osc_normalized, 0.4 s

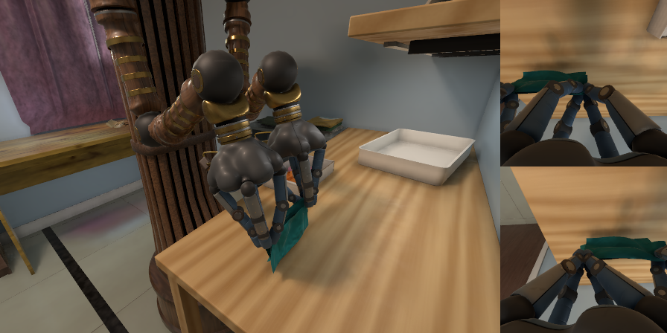R 612 -277 895, 30 1 -95, 68 70 22, 4, tips 0 -10 184, 9 0 183, -3 13 182, -9 1 183. L 611 -116 897, 30 0 -95, -67 71 -21, 1, tips 0 10 181, 15 0 179, 0 -11 181, -9 0 183. Base. Camera 825 -540 1178, -62 68 -40, 75 66 -4

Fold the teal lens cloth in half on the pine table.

[-0.153, -0.162, -0.016, -0.006, 0.077, -0.011, 1.00, 0.000, 0.000, 0.000, 0.000, 0.000, 0.000, 0.000, 0.000, 0.000, 0.000, 0.000, 0.000, -0.147, -0.165, -0.016, -0.003, 0.081, 0.001, 1.00, 0.000, 0.000, 0.000, 0.000, 0.000, 0.000, 0.000, 0.000, 0.000, 0.000, 0.000, 0.000, 0.000, 0.000, 0.000]
